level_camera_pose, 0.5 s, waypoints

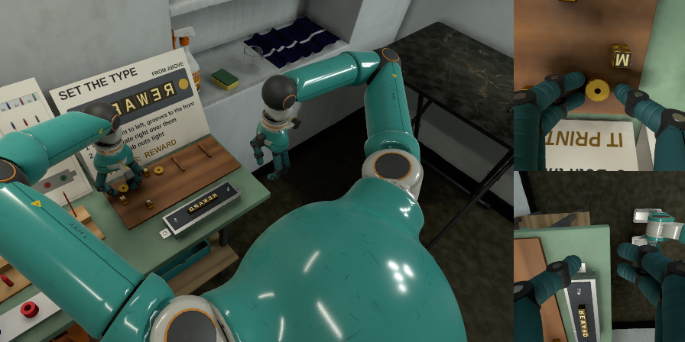R 95 677 589, 2 100 1, 65 -1 -76, 36, tips 0 -27 145, 12 26 147, -12 26 147. L -273 755 555, 0 100 0, -77 0 -64, 30, tips 0 24 146, 12 -23 146, -12 -23 146. Base. Camera 1540, 8 76 64, 99 -10 0
R524669397502600501565499424036t500500500i500500500m500500500 L432689389500600500423500436030t500500500i500500500m500500500 B500500500

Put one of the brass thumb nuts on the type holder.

Ri500501499 L432689389500600500423500436005t500492500i500508500m500508500
